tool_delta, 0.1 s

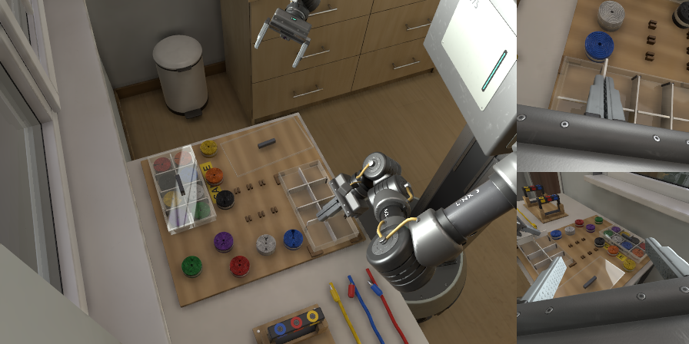R 52 840 960, -41 27 -87, -90 -30 33, 110. L 173 1047 548, -64 73 -24, -35 0 94, 2. Base. Camera 1852, 0 83 55, 100 0 0

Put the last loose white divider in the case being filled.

L499501502500500500498 B500500500
